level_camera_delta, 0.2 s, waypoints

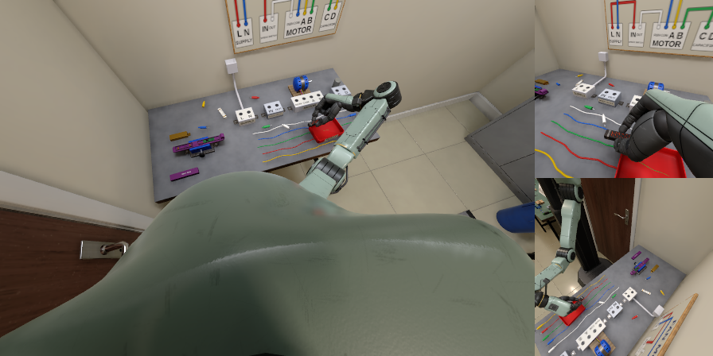R 216 616 535, -51 83 -22, -37 2 93, 3, tips 20 41 148, 22 71 150, 8 54 77, -13 52 68. Base. Camera 1512, 0 92 39, 100 0 0

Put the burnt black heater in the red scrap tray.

R537513507500501499497t501507498i501493498m500500500r500500500 B500500500
